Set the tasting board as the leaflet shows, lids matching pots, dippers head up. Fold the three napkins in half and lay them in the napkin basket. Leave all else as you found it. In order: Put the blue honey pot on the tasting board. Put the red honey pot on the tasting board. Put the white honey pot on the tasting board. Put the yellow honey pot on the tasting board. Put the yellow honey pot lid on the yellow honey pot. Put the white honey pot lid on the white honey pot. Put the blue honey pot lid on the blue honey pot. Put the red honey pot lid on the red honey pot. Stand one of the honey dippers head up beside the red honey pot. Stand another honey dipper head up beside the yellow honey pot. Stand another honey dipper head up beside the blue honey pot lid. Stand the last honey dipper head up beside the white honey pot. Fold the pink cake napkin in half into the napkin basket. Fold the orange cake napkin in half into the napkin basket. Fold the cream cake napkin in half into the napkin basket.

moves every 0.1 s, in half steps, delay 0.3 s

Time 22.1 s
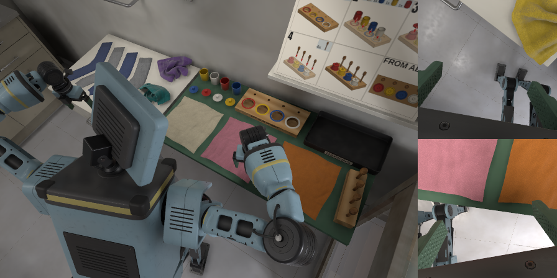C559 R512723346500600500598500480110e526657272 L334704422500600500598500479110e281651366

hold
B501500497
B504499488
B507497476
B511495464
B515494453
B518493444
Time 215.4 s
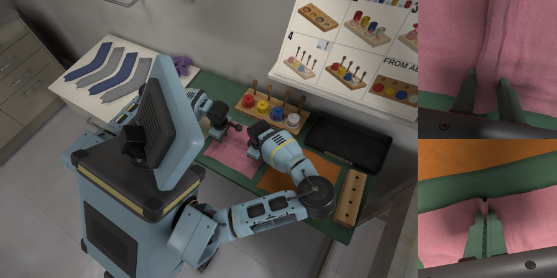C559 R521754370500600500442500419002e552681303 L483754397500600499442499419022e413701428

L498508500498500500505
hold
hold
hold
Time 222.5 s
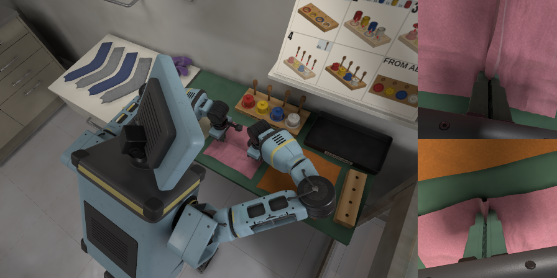C559 R521753370500600500442500419002e552681303 L483753397499600499442499419002e413701428

R500458500 L500460502
R502460500 L500460500
R500460500 L500460500
R500460500e496478492 L500460500
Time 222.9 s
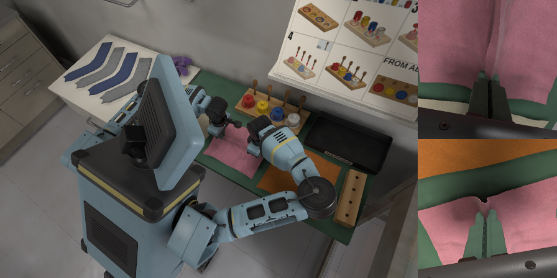C559 R521744370500600500442500419002e552678301 L483745397500600500442500419002e413696428

R500458500502500498500 L500460500502500500500
R502458504508500494500 L502460502508500496500
R502460506514500490500e500494484 L502460504514500490500e492464496
R504460506516500490500e504504482 L504458504518498488500
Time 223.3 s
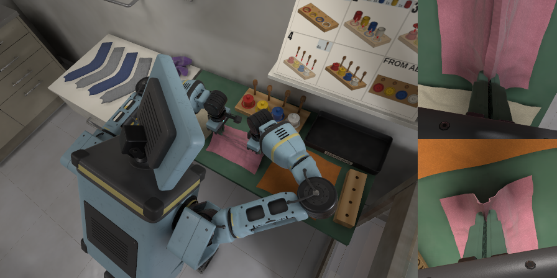C559 R521736370500600500442500419002e551674300 L483736397500600500442500419002e413692427

R504460506518498488500e506512482 L504458506518498488500
R504464506518498488500e504512488 L504464506516500488500
R504468506516500490500e502504488 L502468506514500490500
R502474504512500492500 L502474504512500492500
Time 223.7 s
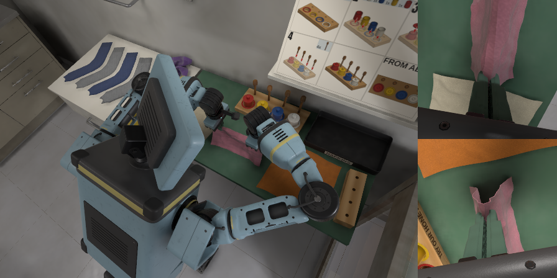C559 R522727371508599512443514419002e551674297 L484727398508599512443515419002e412684427

R502482502508500494500 L502482502508500494500
R502490502 L500490500504500498500
hold
hold
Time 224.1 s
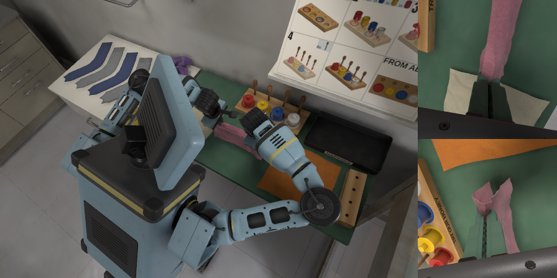C559 R522721372515597521444525421002e551674294 L484722399515597520444525421002e411680427

hold
hold
hold
hold
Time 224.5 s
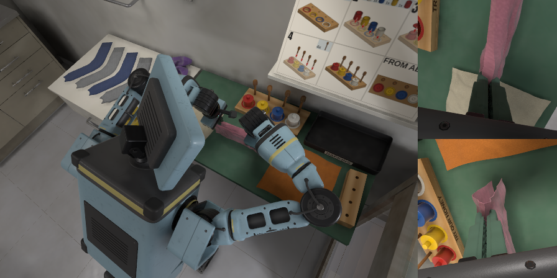C559 R523721372515597521444526421002e551674294 L484721399515597521444526421002e411680426

hold
hold
hold
hold
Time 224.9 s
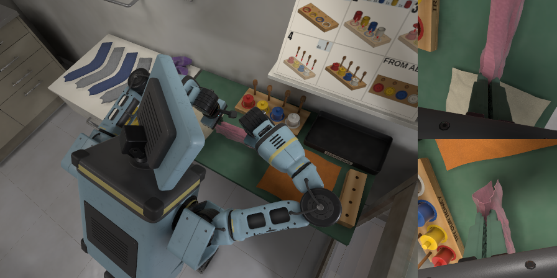C559 R523721372515597521444526421002e551674294 L484721399515597521444526421002e411680426

hold
hold
hold
hold
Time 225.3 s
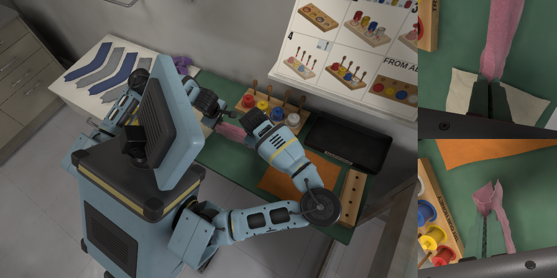C559 R523721372515597521444526421002e551674294 L484721399515597521444525421002e411680426

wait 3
R496498510500494500500 L496498504504494498500
R494496522500490500500 L490496510510490496500
R493494536498486500500 L484494514514486494500
R491492544498482500500 L482494514516482492500
R489492546498480502500 L480494516518480492500e486468498
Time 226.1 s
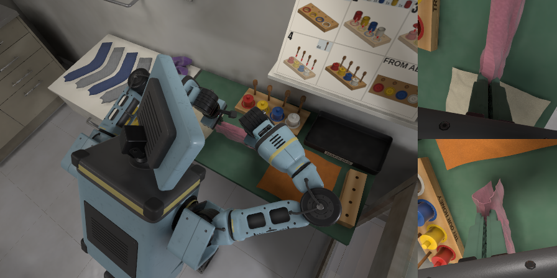C559 R522720374514597521447526419002e551673296 L484721399515596523447528420002e411679427

R489492546498478502500 L478492518518480494500e484454494
R489492546498478500500 L478490516518480494500e490462492
R489492546500480500500 L478492516518480494500e494476494
R491494544498480502500 L478494516516480494500e496486496
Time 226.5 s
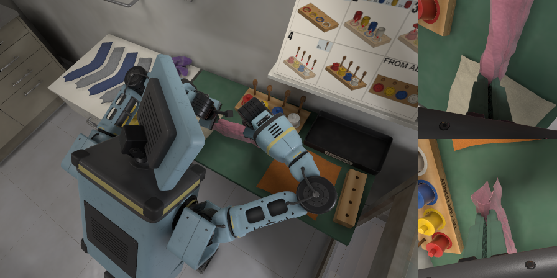C559 R520719383510597521457523413002e549672305 L479720403516592537459540418002e408673426

R491492544498480502500 L478492516516480492500e496482494
R491492542498482500500 L482492514516482494500e494470490
R491492536500484500500 L482492512514484494500e496462484
R495496526500488500500 L486494508512488496500e496472488
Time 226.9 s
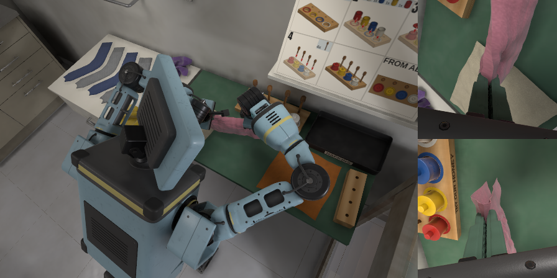C559 R518717393506598521471522407002e547671314 L475718406514585550474552419002e407668425

R496496520500492500500 L490496506508492498500e500486492
L496498504504496500500
R500498504500498500500 L498498502
hold
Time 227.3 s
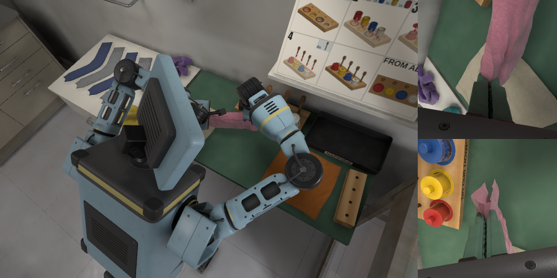C559 R517716400504598521481521404002e545671319 L471717409511579560485561422002e406663423

hold
hold
hold
hold
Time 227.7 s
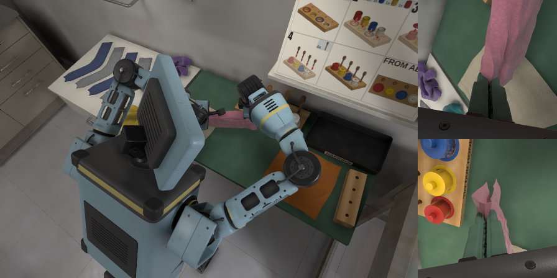C559 R517716401504598521483521404002e545671320 L471716409511579561486562423002e406662423

hold
B500500499
B502499493
B506498481
B511497466
B516495453
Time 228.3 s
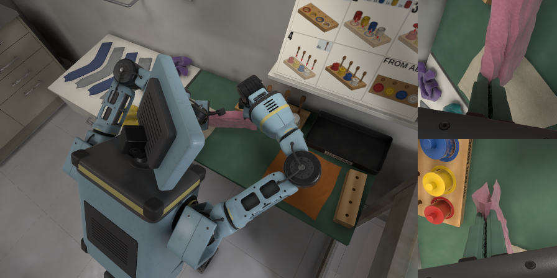C559 R517715400504598521482521404002e545671319 L472716409511579561485562423002e407662423

B519494442
B521493434
B523492429
B524491425
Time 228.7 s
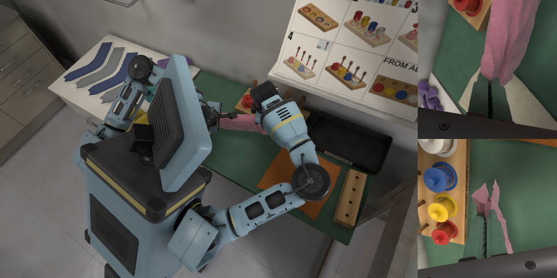C559 R537716387507598520467521408002e550671305 L493717402520579558473561426002e427662426

B524491425
B523492428
L500500498500500498500 B521493434
R498500500 L498500500 B518494443
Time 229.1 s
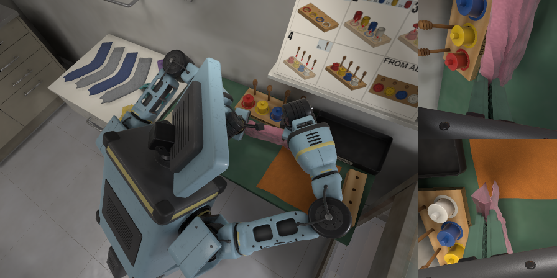C559 R558716366511598518450521416002e555671280 L518717389531579553459561432002e462662425

R498500500 B515495453
B511496466
B507498479
hold
